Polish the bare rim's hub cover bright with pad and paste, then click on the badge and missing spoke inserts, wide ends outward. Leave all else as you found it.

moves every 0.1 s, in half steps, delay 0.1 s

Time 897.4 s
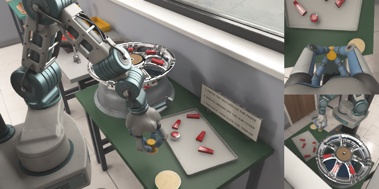C536 R498663402518598507458515411024t500480656i521500656m500523657r479500656e442544412

R546510392506520494500e566508447
R538522411506516494500
R520532444504510495500
R509540476
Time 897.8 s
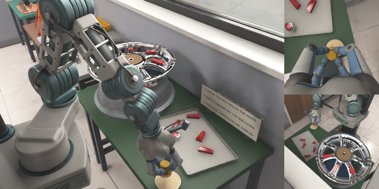C536 R506667384522597509448520417024t500480656i521500656m500523657r479500656e454547402

R501538495
R500530500499502498500
R500516500
hold
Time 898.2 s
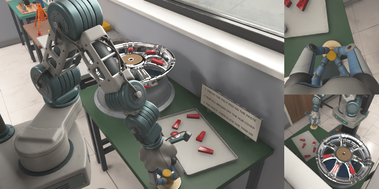C536 R507672383523597508447520417024t500479656i521500656m500522657r479500656e457550399

hold
R498484501
R499460505
R497436523500496500500
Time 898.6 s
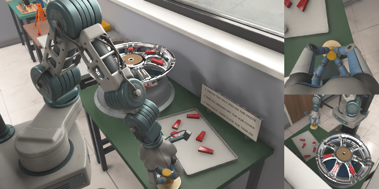C536 R507670383523597508447520417024t500480655i521500656m500522657r479500656e457549399

R492424546500492500500
R488416570500488500500
R485414585498484501500
R483414593498482501500
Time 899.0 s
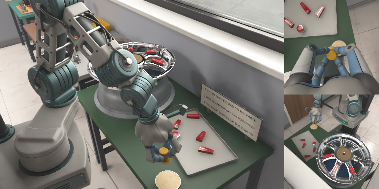C536 R505654394523597509453519414024t500480655i521500656m500522657r479500656e446542409

R480416597500482500500
R479420598501480497500t500523486i462501473m500460470r538501472
R479424603502480499500
R477430606500480500500
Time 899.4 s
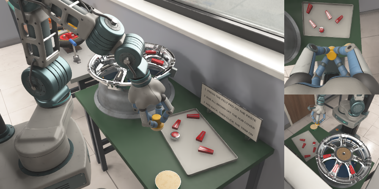C536 R500637414523597511465519408024t500480655i521500656m500522657r479500656e428537421

R477434606500478500500
R474438610502478499500
R474444615503478501500
R474454617501476502500t500523487i462501473r538501472
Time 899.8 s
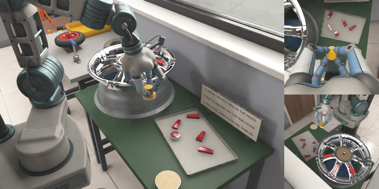C536 R494621440521597515481519404024t500480655i521500656m500522657r479500656e413536424

R472464618501476502500i462501473r538501472
R471474621501476502500i462501473r538501472
R471482624503476501500i462501473r538501472
R471494624504476502500i462501473r538501472
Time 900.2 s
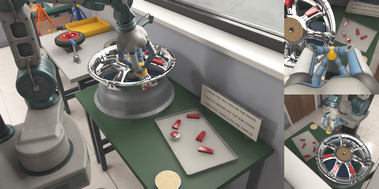C536 R489616462517597518496519402024t500480655i521500656m500522657r479500656e412536424

R471500624502478503500i462501473r538501472e528510532
R470506619501478502500i462501473r538501472
R471508612501478502500i462501473r538501472
R479508591503482501500i462501473r538501472
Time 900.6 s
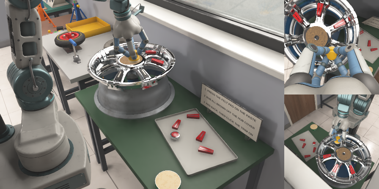C536 R482616488512597520512519402024t500480655i521500656m500522657r479500656e418538430

R487508568503488501500i462502473r538501472
R492504537i462502473r538502472
R498502513502498499500i462502473r538502472
Ri462502473r538502472
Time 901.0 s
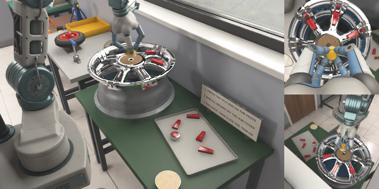C536 R479617500510597521519519404024t500480655i521500656m500522657r479500656e422540436

Ri462502473r538502472
Rt500522488i462502473r538502472
Ri462502473r538502472
R502502499i462502473r539502472
R502520499499500498500i462502473r539502472
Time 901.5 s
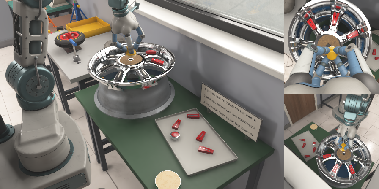C536 R479617500511597522519520404024t500479656i521500656m500522657r479500656e422540436

R503538498495500496500i462502473r539502472
R502542499i462502473r539502472
R503534501i462502473r539502472
R514518508i462502473r539502472
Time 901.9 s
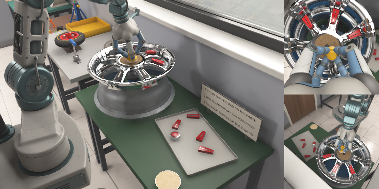C536 R480624500512597520519517403024t500479656i521500656m500522657r479500656e422541438

R526508520i462502473r539502472
R527506538i462502473m499459469r538502472
R513506550i462502473r538502472
R490506550i462502473r539502472
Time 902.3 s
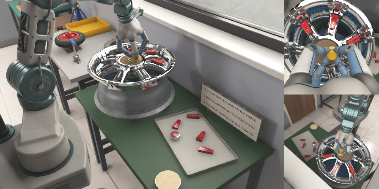C536 R484625506512597520519517403024t500480656i521500656m500522657r479500656e428543443

R466506541i462502473m499459469r538502472
R452506521i462502473m499459469r538502472
R446506499i462502473m499459469r538502472
R454506473i462502473m499459469r538502472
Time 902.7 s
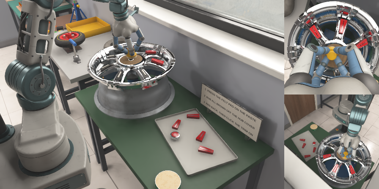C536 R476625511513597520519518403024t500479656i521500656m500522657r479500656e424543444

R469506455i462502473m499459469r538502472
R496506449i462502473m499459469r538502472
R520506451i462502473m499459469r538502472
R541506467i462502473m499459469r538502472
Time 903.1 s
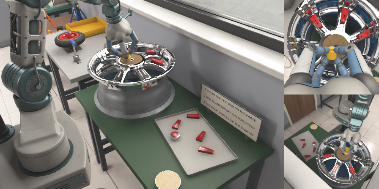C536 R473625503513597521520518404024t500479656i521500656m500522657r479500656e420540439

R550506487i462502473m499459469r539502472
R549506513i462502473m499459469r539502472e536516525
R541506534i462502473m499459469r539502472
R517506548i462502473m499459469r539502472
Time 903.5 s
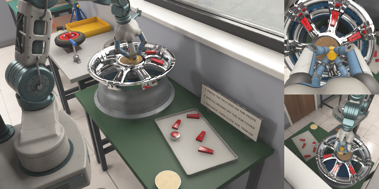C536 R482625503512597520519518403024t500479656i521500656m500522657r479500656e424541440

R493506551i462502473m499459469r539502472
R469506542i462502473m499459469r539502472
R454506525i462502473m499459469r539502472
R448506498i462502473m499459469r538502472
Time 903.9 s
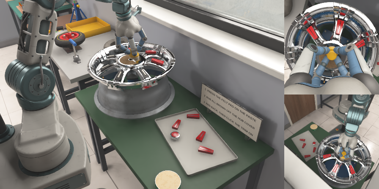C536 R479625512513597520519518403024t500479656i521500656m500522657r479500656e426544445

R451506475i462502473m499459469r538502472
R470506457i462502473m499459469r539502472
R491506449i462502473m499459469r539502472
R518506452i462502473m499459469r539502472
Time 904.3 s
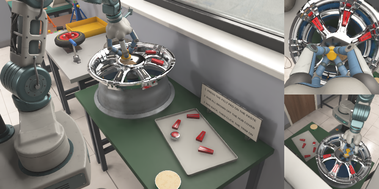C536 R473625506513597521519518404024t500479656i521500656m500522657r479500656e420541441

R539506463i462502473m499459469r539502472
R550506487t500521489i462502473r539502472
R552506509i462502473r539502472
R538506533i462502473r539502472
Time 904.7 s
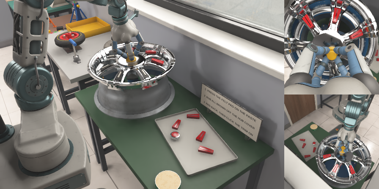C536 R481625502512597520519518403024t500479656i521500656m500522657r479500656e424541439

R521506548i462502473m499459468r539502472
R494506550i462502473m499459468r539502472
R471506542i462502473m499459468r539502472
R454506525i462502473m499459468r539502472
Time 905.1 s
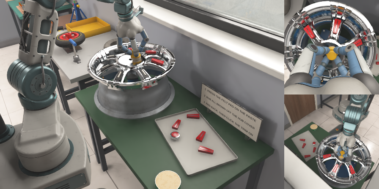C536 R482625510513597520519517403024t500479656i521500656m500522657r479500656e428543445

R446506504i462503473m499459468r539502472
R453506479i462503473m499459468r539502472
R467506459i462503473m499459468r539502472
R491506449i462503473m499459468r539502472
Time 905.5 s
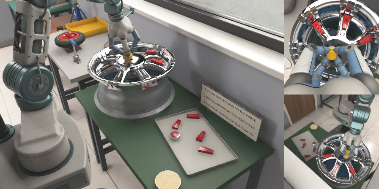C536 R473625509513597521519518404024t500479656i521500656m500522657r479500656e422542443

R514506448i462503473m499459468r539502472e490498478
R533506462i462503473m499459468r539502472
R541506478i462503473m499459468r539502472
R533506490i462503473m499459468r539502472
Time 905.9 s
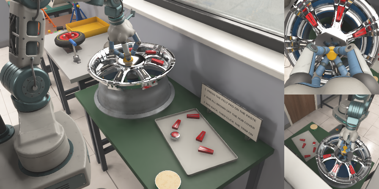C536 R478625500513597521520518404024t500479656i521500656m500522657r479500656e421541438

Ri462503473m499459468r539502472
Ri462503473m499459468r539502472
Ri462503473m499459468r539503472
Ri462503473m499459468r539503472
R502494499i462503473m499459468r539503472
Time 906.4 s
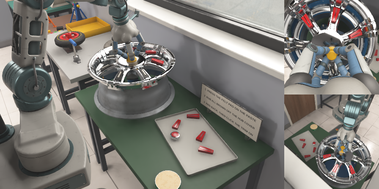C536 R479625500512597520520518404024t500479656i521500656m500522657r479500656e422541438

R502474499i462503473m499459468r539503472
R504458486i462503473m499459468r539503471
R502454460500504500500i462503473m499459468r539503471
R504462428500510500500i462503473m499459468r539503471
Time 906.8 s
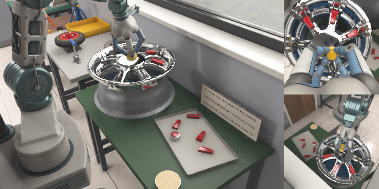C536 R480619498513597520519517403024t500479656i521500656m500522657r479500656e421540437

R503470399502514499500i462503473m499459468r539503471
R505480381502516499500i462503473m499459468r539503471
R503488375500518500500i462503473m499459468r539503471
R502500376500520500500i462503473m499459468r539503471
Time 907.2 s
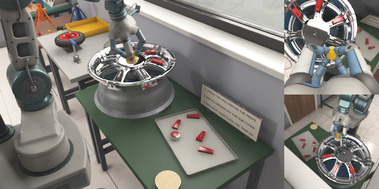C536 R481614476516597520509519402024t500479656i521500656m500522657r479500656e412537426

R502512376500520500500i462503473m499459468r539503471
R500532382498520501500i462503473m499459468r539503471
R501556391498522501500i462503473m499458468r539503471
R498578406498520501500i462503472m499458467r539503471
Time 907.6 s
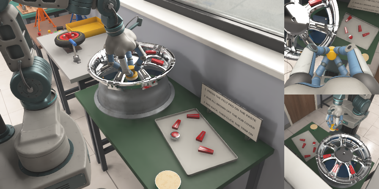C536 R481618452518597519495520402024t500479656i521500656m500522657r479500656e402537421

R497594423499518503500i462503473m499458467r539503471
R496608442498516504500i462503473m499458467r539503471e545496497
R495616459498512504500i462503473m499458467r539503471e562500487
R491620473497508499500i462503473m499458467r539503471e573508485
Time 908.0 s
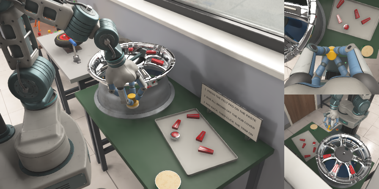C536 R480642436518597516482519404024t500479656i521500656m500522657r479500656e410537422

R493624483i462503473m499458467r539503471e579520488
R490618492498502497500i462503473m499458467r539503471e585530494
R492606498i462503473m499458467r539503471e583532500
R494586501498500497500i462503473m499458467r539503471e571534502
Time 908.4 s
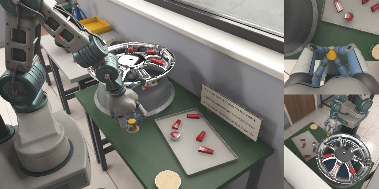C536 R478666433520597515480519404024t500479656i521500656m500522657r479500656e427542420

R497566502i462503473m499458467r539503471
R498548501t500520489i462503473m499458467r539503471
R501536502i462503473m499458467r539503471
R501522502i462503473m499458467r539503471
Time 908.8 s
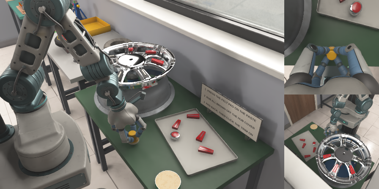C536 R478677433521597514480518404024t500479656i521500656m500522657r479500656e436546421

Ri462503473m499458467r539503471
Ri462503473m499458467r539503471
Rt500520490i462503473m499458467r539503471
Ri462503473m499458467r539503471
Rt500516492i470502481m499466477r531502480
Rt500505498i489501495m500488494r511501495
Rt500499500i501500500m500501500r499500500
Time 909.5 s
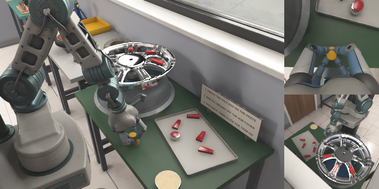C536 R478678433521597514480518404024t500479656i521500656m500522657r479500656e438548421

Rt500497500i503500500m500503500r497500500
Rt500495500i505500500m500504500r495500500
Rt500491500i508500500m500508500r491500500
Rt500492501i508500500m500508500
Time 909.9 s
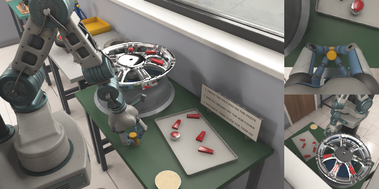C536 R478678433521597514480518404031t500476656i525500657m500525657r475500657e438548421

Rt500495501m500505500
Ri502500501r498500501
hold
hold
R495478496
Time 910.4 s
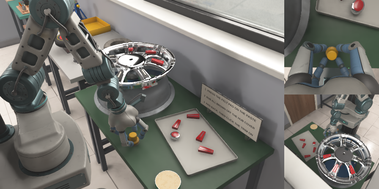C536 R478678434521597514480518404045t500468657i532500657m500532657r468500657e438548421

R491454493e448474494
R499442494499500503500e441470495
R514448496497502506500e461480500
R552470502493508509500
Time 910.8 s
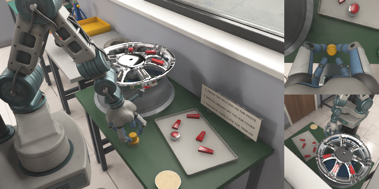C536 R477671433520597514480518404045t500468657i532500658m500532657r468500658e430544420

R586492508493512511500
R612510513494516513500
R619518514494518513500
R615522514493518516500
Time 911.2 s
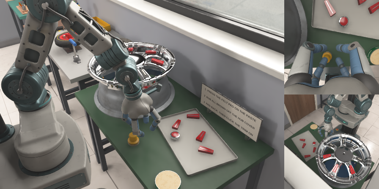C536 R492668434514599508471512405045t500468657i532500658m500532657r468500658e440546424

R607522512491518517500
R589518510492516514500e582548521
R567512507494512510500
R535506505
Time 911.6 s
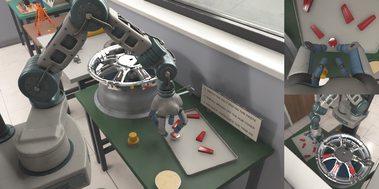C536 R514672436502600501458502409045t500468657i532500658m500532657r468500658e462556429

R513502502500502500500
R500500500
hold
hold
